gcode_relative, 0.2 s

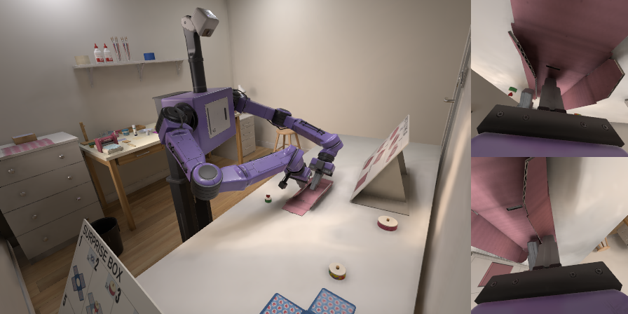R 499 7 40, 9 56 -83, -96 26 7, 0. L 543 24 21, -26 -56 -78, 95 -27 -13, 0. Camera 666 -904 552, -43 82 -37, 90 43 -9

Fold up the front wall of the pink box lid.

T1 G91 G1 X-10.6 Y2.2 Z12.8 A0.0 B0.0 C0.0 S0.5
T2 G91 G1 X0.6 Y-0.6 Z0.0 A0.0 B0.0 C0.0 S0.2
